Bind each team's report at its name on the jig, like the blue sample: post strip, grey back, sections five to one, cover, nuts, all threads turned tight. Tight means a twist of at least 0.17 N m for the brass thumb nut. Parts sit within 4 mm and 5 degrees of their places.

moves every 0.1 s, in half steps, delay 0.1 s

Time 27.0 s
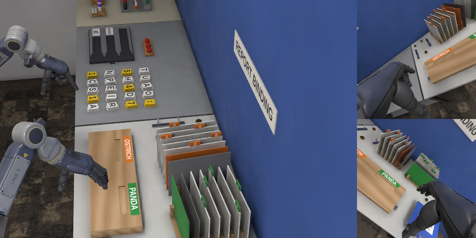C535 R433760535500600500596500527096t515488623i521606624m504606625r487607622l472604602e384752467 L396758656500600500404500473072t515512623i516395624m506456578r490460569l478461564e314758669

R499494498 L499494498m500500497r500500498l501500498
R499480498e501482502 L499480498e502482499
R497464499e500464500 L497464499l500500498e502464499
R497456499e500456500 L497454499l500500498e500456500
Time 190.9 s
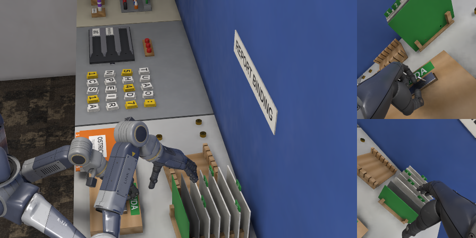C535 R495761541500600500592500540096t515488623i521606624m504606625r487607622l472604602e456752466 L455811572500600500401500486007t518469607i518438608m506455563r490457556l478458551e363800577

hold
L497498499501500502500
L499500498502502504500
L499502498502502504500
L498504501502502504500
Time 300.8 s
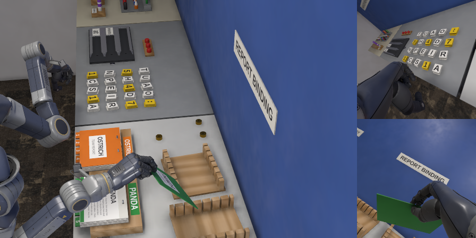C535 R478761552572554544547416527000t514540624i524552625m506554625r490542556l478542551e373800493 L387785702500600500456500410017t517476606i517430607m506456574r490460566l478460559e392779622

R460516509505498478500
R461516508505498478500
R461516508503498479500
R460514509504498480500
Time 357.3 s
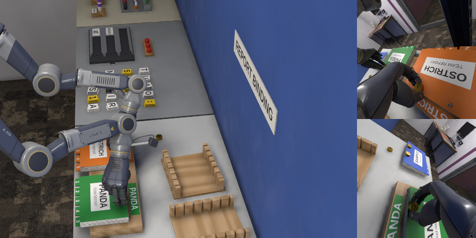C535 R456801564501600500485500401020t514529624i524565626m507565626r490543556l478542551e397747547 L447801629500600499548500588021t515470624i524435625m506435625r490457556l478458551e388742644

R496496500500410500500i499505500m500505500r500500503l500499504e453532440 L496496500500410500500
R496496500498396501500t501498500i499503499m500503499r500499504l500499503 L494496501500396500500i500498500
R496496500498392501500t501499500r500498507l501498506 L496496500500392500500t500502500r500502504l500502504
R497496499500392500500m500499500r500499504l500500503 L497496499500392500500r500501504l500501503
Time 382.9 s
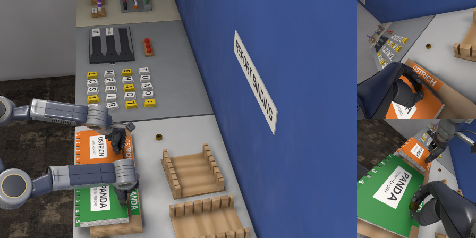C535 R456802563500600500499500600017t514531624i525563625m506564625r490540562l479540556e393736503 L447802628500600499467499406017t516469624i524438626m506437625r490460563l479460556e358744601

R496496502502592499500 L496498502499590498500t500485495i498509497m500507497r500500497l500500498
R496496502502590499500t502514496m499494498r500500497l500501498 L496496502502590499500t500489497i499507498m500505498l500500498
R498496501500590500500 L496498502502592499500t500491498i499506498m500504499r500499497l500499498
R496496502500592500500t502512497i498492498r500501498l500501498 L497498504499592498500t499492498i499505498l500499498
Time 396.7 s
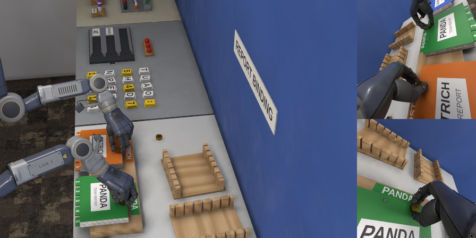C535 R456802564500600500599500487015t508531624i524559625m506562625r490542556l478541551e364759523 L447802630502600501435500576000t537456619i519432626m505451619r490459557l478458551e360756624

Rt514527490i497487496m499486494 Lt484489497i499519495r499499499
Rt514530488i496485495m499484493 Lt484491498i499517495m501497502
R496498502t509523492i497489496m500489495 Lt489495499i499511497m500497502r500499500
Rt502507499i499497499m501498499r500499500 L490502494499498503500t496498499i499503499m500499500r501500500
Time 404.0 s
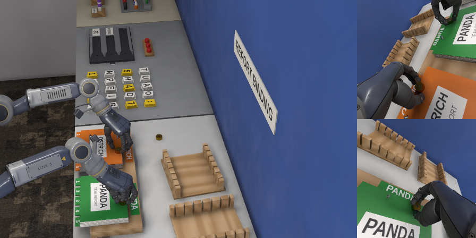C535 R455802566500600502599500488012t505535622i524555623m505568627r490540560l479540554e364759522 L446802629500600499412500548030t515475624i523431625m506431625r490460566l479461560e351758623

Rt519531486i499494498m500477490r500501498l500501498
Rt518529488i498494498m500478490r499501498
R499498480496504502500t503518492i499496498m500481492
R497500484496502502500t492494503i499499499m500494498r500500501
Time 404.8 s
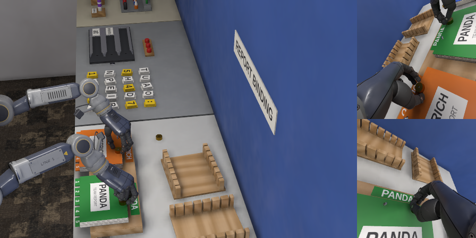C535 R456801565501600501598499481000t526549618i523557624m506568627r490541558l478541552e366759523 L446802629500600499412500548030t515475624i523431625m506431625r490460566l479461560e351758623

R492504488498432501500t487475505i500508500m500503499r500500502l501499502e492488457
R496504487498420501500t485473505i500510501m501498499l501498503
R499504489498416501500t486478502i500511501r500499506l501498503
R501500497500416500500t497494501i500508501m501497499l500498503
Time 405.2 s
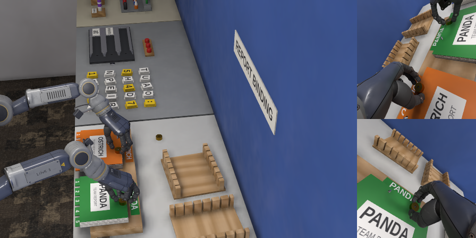C535 R455801564500600500597500524028t515526624i524566624m505573626r490541559l479540554e364757515 L446801628500600500412500548030t515475624i523431625m506431625r490460566l479461560e351758623

R500498500500420500500t503504500i500502501m501498499r500499504l500500502
R498498501500446500500t505508500i500498500l500500502
Ri500496500r500500502
Rl500500502
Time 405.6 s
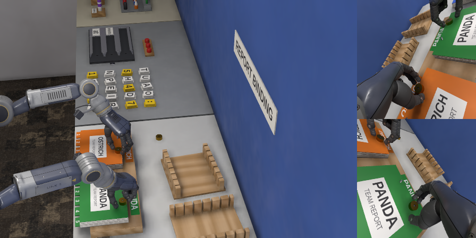C535 R456802563500600500572501570034t513522624i523571626m507569625r491540564l479538557e374747501 L447802628500600500412500548030t515475624i523431625m506431625r490460566l479461560e351758623

R496496502
Rt500503500i500497500m500497500
R501500502t500510500i500490500m500495500l500501501
R501502502501500497500i500495500m500495500
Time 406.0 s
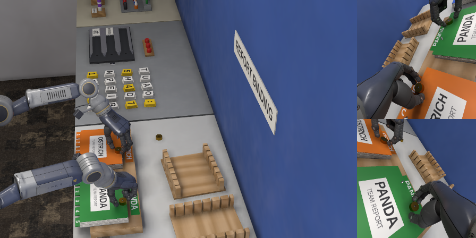C535 R456802563500600500570500571029t515525624i524568625m507569625r491540566l479538559e374746501 L446801628500600500412500548030t515475624i523431625m506431625r490460566l479461560e351758623

R499500503t500504500i500495500m500495500
R496498502500502500500t500499500i500501500m500495500
R498498501500504500500t501508498i499495499m499497499
R498498501500508500500t503526491i498487496m499490495r499500498l501500498
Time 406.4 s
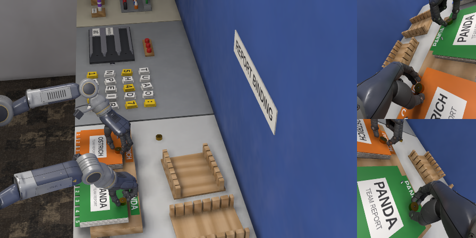C535 R456802564500600500571499571020t514529625i524564626m507564626r491540566l478539560e374747501 L446801628500600500412500548030t515475624i523431625m506431625r490460566l479461560e351758623

R498498501500532500500t504535485i497482493m499486492r500500497
R498498501500562500500t504533486i498484494m499487493l501500497
R498498501500578500500t506534485i497483493m499485493r500500497
R498498501499582498500t509536483i497482493m499482492r500500497l501500497
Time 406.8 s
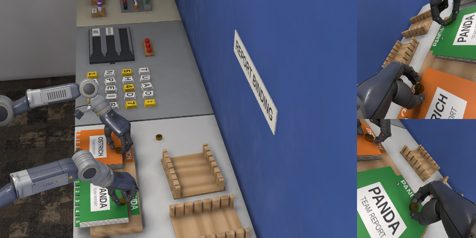C535 R456802564500600501586500551015t511532624i524561625m506563625r490540564l479539558e369752506 L446801628500600500412500548030t515475624i523431625m506431625r490460566l479461560e351758623

R500498500497582499500t513538481i496481492m500480491e482530569
R500498500498578501500r500500497l500500498
R499498498499550498500t519534484i495485494m500480491r500500497l500500498
R497496499499520498500t521530487i495486495m498482492l500500498
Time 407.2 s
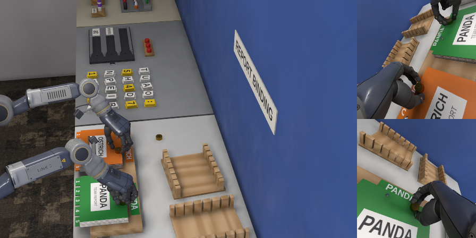C535 R456802564500600500600500494011t503535622i526559625m507564625r491540561l479539555e364759521 L446802628500600500412500548030t515475624i523431625m506431625r490460566l479461560e351758623

Rt522527489i496488495m497486493r500501498l500501498
Rt522524491i497488495m497487494l500501498
Rt522521493i497489496m498489495r499501499
Rt520520493r499501499l500501499
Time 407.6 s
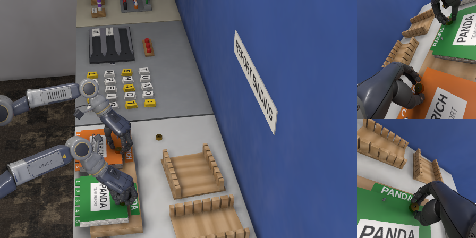C535 R456802564501600500599499486012t505534623i525561625m506562624r491540558l479540552e364759523 L446801628500600500412500548030t515475624i523431625m506431625r490460566l479461560e351758623

Rt511511497i498493498m500495498 Lt500502500i500498500m500498500
Rt497501499i500498499m501503501r501500500l500500501
Rt496499500i501499500m501506502 Lm500498500
Rt497498499i500501499m500506501 Lt500501500
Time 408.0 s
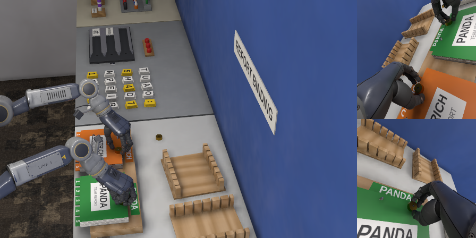C535 R456802563501600500599499485013t509533623i525564626m506558623r490541557l478541552e364759523 L446801628500600500412500548032t515477624i523430625m506429625r490460566l479461560e351758623

Rt499497500i500502500m500506501
Rt502491500i500506499m500508500r500499502l500499501
R496494502t507488501i499508500m500511501r499499504l500499504 L496494500
R497488499t508492501i499506500m500507501r499499504 L498488501
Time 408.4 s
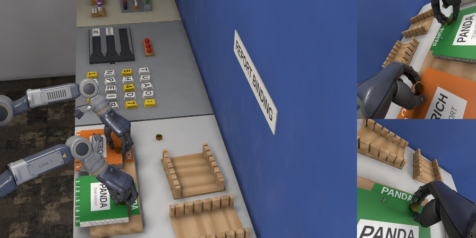C535 R456802564501600500599499486022t506529623i525566626m506566624r491541558l478540553e364759523 L446802628500600500412500548034t515477624i523429625m506429625r490460566l479461560e351758623

R497480499t506497501m500501501r499501505 L498480501
R497472499t503501501l500500502 L498470501e509494487
R498462501t502501500r500501503 L498460501
R498452501r500500502l500500502 L497452499
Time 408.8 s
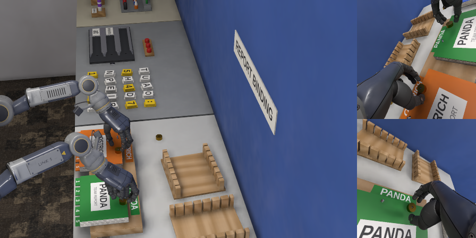C535 R456798564501600500599499485035t513522624i524572625m506572626r490540563l478540557e365759522 L446797628500600500412500548034t515477624i523429625m506429625r490460566l479461560e352757622

R506452490501500502500t501500500r500500502 L507456510500496500500
R524466468500500504500e540480472 L529478533500488500500
R545488447501500506500r500500501l501500501e542474464 L555502553498482501500
R562512426500500504500e537474466 L573526571498480501500
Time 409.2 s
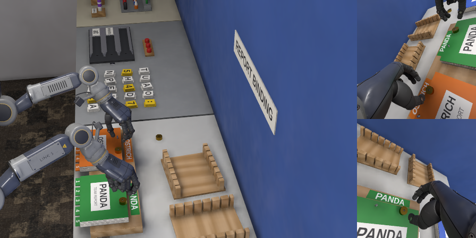C535 R458789561499600500599501486035t515522624i524572625m506571626r490541566l478540559e371756519 L449789631500600500410500544034t515477624i523429625m506429625r490460566l479461560e357755620

R568526416499498503500e530476470 L578538582500480500500
R566528412e528476471 L578540587502480499500
R563524409500500500500e531474472 L576536588502480499500
R559522407e532470474 L572534588502478499500
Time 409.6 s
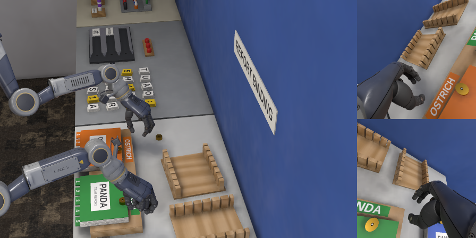C535 R473793543496600500599504487035t515522624i524572625m506571626r490541566l479539559e378751512 L466797648499600499405499530034t515477624i523429625m506429625r490460566l479461560e375748623

R558522405e535468476 L560536578501478497500
R556520404501498497500e537466480 L541540551503480496500
R554520405e539464483 L519534526503484496500
R550522407500498496500e541464489 L504516507
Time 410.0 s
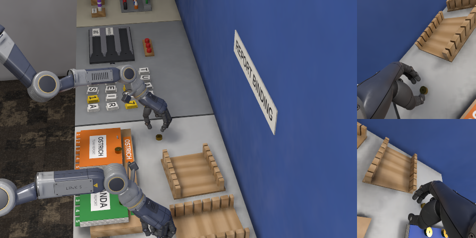C535 R486799522496600501599504487035t515522624i524572625m506571626r490541566l479539559e385744506 L480805664499600499401499515034t515477624i523429625m506429625r490460566l479461560e388740633

R538526422499498494500e537472498
R522532449499498494500
R510530475499498494500
R501514493
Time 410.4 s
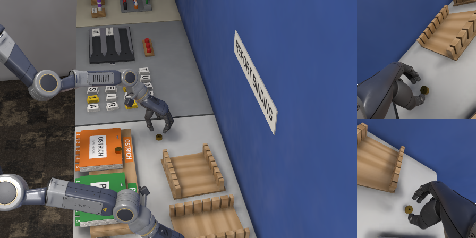C535 R495805505499600501599501489035t515522624i524572625m506571626r490541566l479539559e393738505 L481807665500600500401500511034t515477624i523429625m506429625r490460566l479461560e388740634

hold
hold
R496498502
R496506502 L498504501
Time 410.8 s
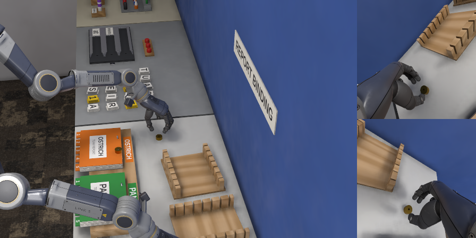C535 R496807504501600501599499489035t515522624i524572625m506571626r490541566l479539559e393738506 L481807665501600500401501511034t515477624i523429625m506429625r490460566l479461560e388740634

R496518502498500501500 L499518503501498502500
R496526502 L499526503
R496528502 L496528502
R495524503 L496526502
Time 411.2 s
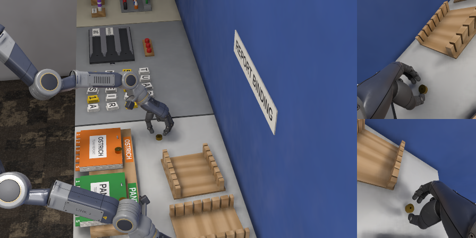C535 R496811504500600500599500489035t515522624i524572625m506571626r490541566l479539559e394738507 L481811665500600500401499511034t515477624i523429625m506429625r490460566l479461560e389740636

R495518503 L496520502
R496512502 L496512502
hold
Rm500501500
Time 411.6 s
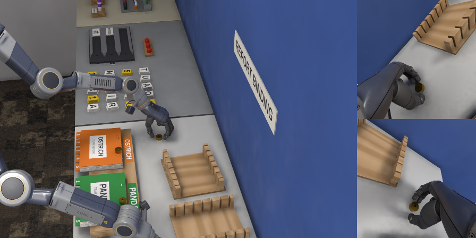C535 R496816504500600500599500489035t515522624i524572625m506571625r490541566l479539559e395739509 L481816665500600500401500511034t515477624i523429625m506429625r490460566l479461560e389740638

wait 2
Rt500505500i500495500m500495500 Lt500495500i500504500m500505500
hold
Ri500494500m500495500 Lt500495500i500504500m500505500
Rt500506500i500494500m500495500 Lt500495500i500504500m500505500
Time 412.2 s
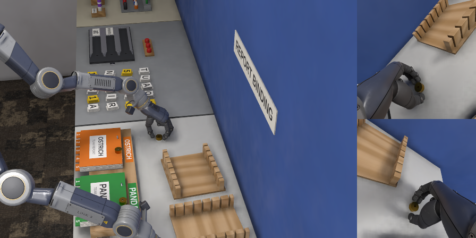C535 R496816504500600500599500489030t515524625i524568626m506568625r490541566l479539559e396739509 L481816665500600500401500511028t515475624i523432625m506432625r490460566l479461560e389740638

Ri500494500m500495500 Lt500496500i500504500m500505500
Rt500506500i500494500m500495500 Lt500496500i500504500m500505500
Rt500506500i500494500m500495500 Lt499500500i500505500m500502500
Rt500501500i500499500m500494500 Lt501488497i500505499m500505498r500500499l500500499
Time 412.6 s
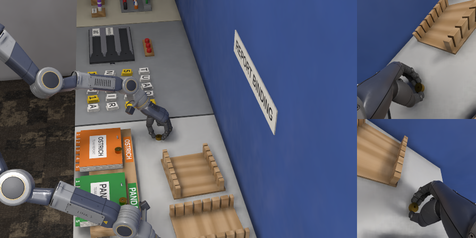C535 R496816504500600500599500489020t515527625i524562626m506563626r490541566l479539559e396738509 L481816665500600500401500511020t515471625i523436625m506437626r490460566l479461560e389740638

Rt501514496i499494498m500495497r500500499 Lt502475491i499510496m499510495r500500497l501500497
Rt503527490i497488495m500490494r500500497l500500498 Lt505464484i498515494m499516492
Rt504538483i497483493m499485491 Lr500500497
Rt504536484i497483493r500500497l501500497 Lt504467485i497517494m499517492r500500497l501500497
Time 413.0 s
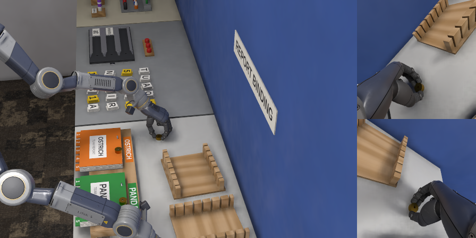C535 R496816504500600500599500489017t515529625i524560626m506561625r490541565l479539559e396738509 L481816665500600500401500511016t515468624i524437625m506438625r491460564l479461558e389740638

Ri497481493m499483492r500500497 Lt504468486
Rl501501498 Lr500500497
Rr500500497l500500498 Lr499500497l500500498
hold
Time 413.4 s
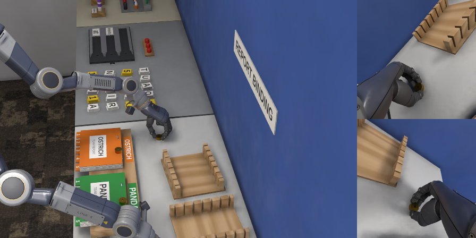C535 R496816504500600500599500489014t515531624i526560626m505561625r490540562l479540556e396739509 L481816665500600500401500511015t515468624i524437625m504439625r491460561l480461555e389740638

Rr500500497l500500498 Lr500499497l500499498
hold
hold
Rt506534485i494482492r500501498l500501498 Li497518493r499499499l500499499
R497496504 L498494501
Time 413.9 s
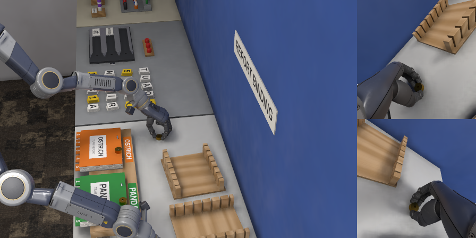C535 R496816504500600500599500489014t514531624i526559626m505561625r490540558l479540553e395739509 L481816665500600500401500511015t515468624i524437625m504439625r491459557l479460552e389740638

R496490502 L498490501
R496484502r499501499l500501499 L497484499r500499499l500499499
R496476502 L496476500
R496468502 L496470502
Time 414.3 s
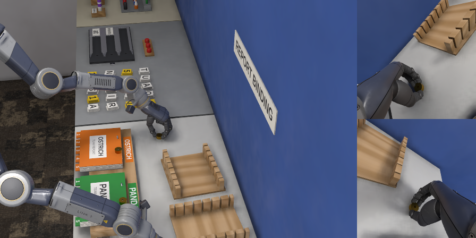C535 R496814504500600500599500489015t516530624i523561626m505560625r490541557l478541551e395739509 L481814665500600500401500511015t515468624i524437625m504439625r490459557l478459552e389740637

R496460502t503534484r500501499 L496464502
R496454502 L496456502
R498450501 L498452501498500501500
R497458499t502534485i498480491m501484492r500501500 L497460499
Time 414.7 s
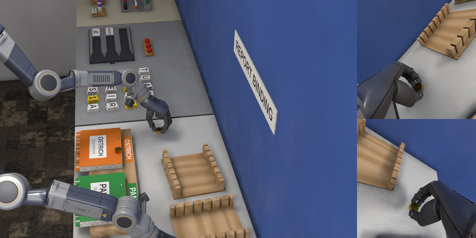C535 R496807504500600500599500489015t516531624i523561626m505560625r490542556l478542551e392739506 L481806665500600501401500511015t515468624i524437625m504439625r490458556l478458551e388740634

R496476502e505490491 L496478502
hold
hold
hold
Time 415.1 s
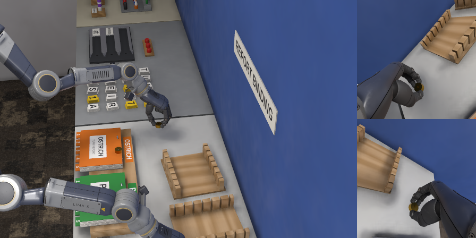C535 R496801504500600500599500489015t514530624i526559625m507561625r490543556l478542551e392738504 L481801665499600500401499511015t515468624i524437625m504439625r490458556l478458551e388740633

L498498501
hold
Rt507534485i495483493 L498496501
hold
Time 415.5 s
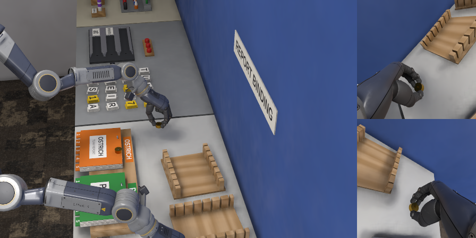C535 R496801504500600500599500489015t512531624i526559625m508562626r490543556l478542551e392738504 L481801665499600500401499511015t515468624i524437625m504439625r490458556l478458551e389740633

hold
hold
R488494517500488500500 L488498497499488498500t503468486i497519493r500499500
R479490535500476500500t507534485m497482491 L477496493498474496500e476514465
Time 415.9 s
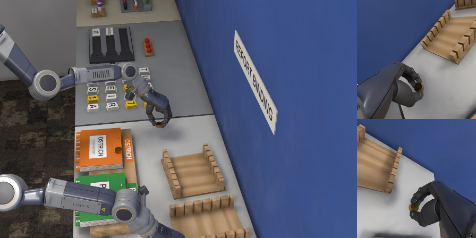C535 R496801504500600500599500489015t514530624i525560625m508561626r490543556l478542551e392738504 L481801665499600500401499511015t515468624i524437625m504439625r490458556l478458551e389740633

R469484551500464500500 L464492491496460497500e464518449
R462482563503452501500 L456488488496448497500e452520443
R462484572503446501500 L450486484496442497500e448516443
R468484576503444501500i496481492m502485493 L450484484496440497500e452508443
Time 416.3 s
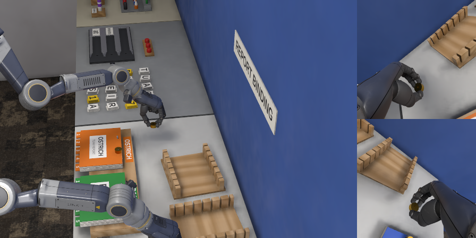C535 R490799514500600500599500515014t516530624i525560625m503559625r490543556l478542551e387740502 L475800663502600498402501482015t514468624i524437625m504439625r490457556l478458551e380744623

R471486577503442501500 L451482486496438500500
R471488577502442499500 L452482483496438500500
R469486573502442499500 L454482483496438502500
R469486573503442501500 L451482482495438503500
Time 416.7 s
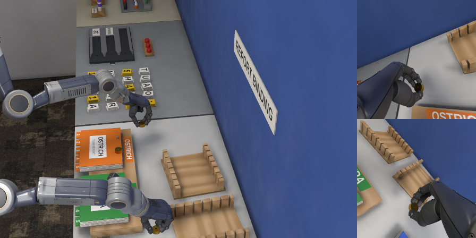C535 R483796531499600501583500555015t517530624i525560625m505559625r490543556l478542551e387741503 L464796659505600496420502440015t514468624i524437625m504439625r490457556l478458551e370745611

R469486573502442499500 L453482481495438503500
R466488572502442499500 L455486480497438504500
R465488570502442499500t503535485m500485492e534484515 L459490480498440505500
R463488571502442499500e535482516 L464492480498442505500
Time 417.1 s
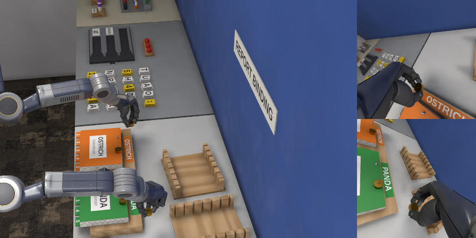C535 R477794546499600502552499586015t517530624i525560625m505559625r490543556l478542551e391739505 L454792654506600496456499410015t514468624i524437625m504439625r490457556l478458551e366742603

R463490571502442499500e536484523 L468496484498446505500
R461492570502442499500e536484529 L473500486498450505500
R459492567499442498500 L479504488500454504500
R458492565499442498500 L481506489500458504500
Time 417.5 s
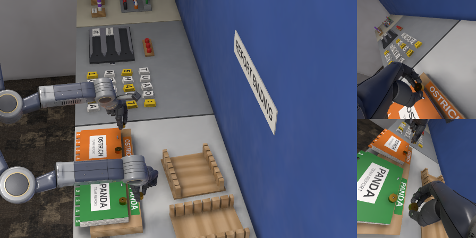C535 R469792562499600503510497600015t516530624i525560625m505559625r490543556l478542551e398736510 L448792651505600497495497400015t514468624i524437625m504439625r490457556l478458551e368737600

R455496562499442498500 L483508493500464504500
R457498559499444498500t502535485 L487510495500466504500
R462504550500448500500 L491510495502470504500i497519492m501516493
R466508541500452500500 L492510497501474502500e531484509
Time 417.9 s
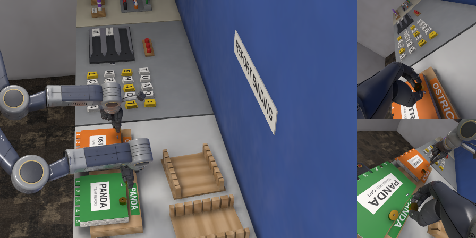C535 R460791575499600501466499594015t516530624i525560625m505560625r490543556l478542551e405733517 L444794649502600498524498403015t514468624i524437625m504439625r490457556l478458551e374734601

R471510532499458498500 L495510498501478502500e529484508
R476510525499464498500 L496510500501480502500
R484514517498470501500 L496510500501482502500
R489514510498476501500 L497508499501484502500
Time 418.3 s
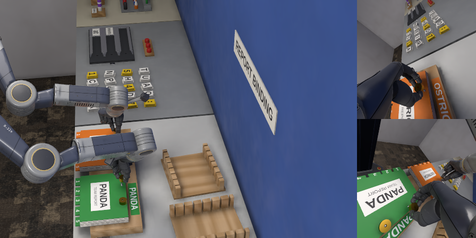C535 R455794582500600501437499578015t515530624i525560625m505560625r490543556l478542551e410731525 L444796648501600500541500409015t514468624i524438625m506438625r490457556l478458551e379732602

R492512506499480498500 L498504501
R495512503499484498500
hold
R496500502500498500500
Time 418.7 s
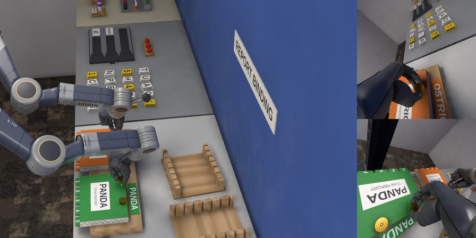C535 R453797584500600500426500567015t515530624i525560625m505560625r490543556l478542551e412730531 L444798648500600501548501412015t514468624i524438625m506438625r490457556l478458551e381731604

hold
Lt506468486i496519492m500516492
hold
hold
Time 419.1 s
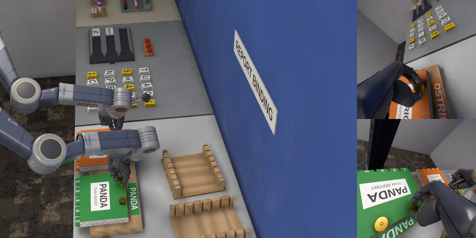C535 R453798584500600500425500566015t515530624i525560625m505560625r490543556l478542551e412730532 L443798648500600500548500412015t514468624i523438625m507438625r490457556l478458551e381731604

Ri495480491m500484491
R497500499 L496500502
hold
R496498500
